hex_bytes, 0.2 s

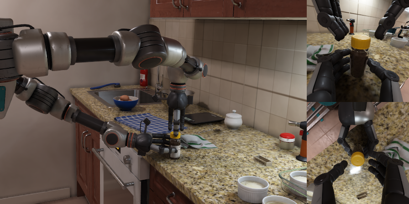R 98 393 1293, 0 100 0, 7 0 100, 52, tips 0 -35 145, 23 34 146, 0 34 146, -23 34 146. L 89 468 1295, 99 12 -9, -9 0 -100, 40, tips 0 31 146, 23 -26 147, 0 -27 147, -23 -27 147. Camera 511, 1 22 98, 100 -3 0

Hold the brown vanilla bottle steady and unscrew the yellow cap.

7FF7FF8147FE80281B94A800800800800800800800800800800800800800800800800800800CD78008037F68007F77F48007E98008007F17F6
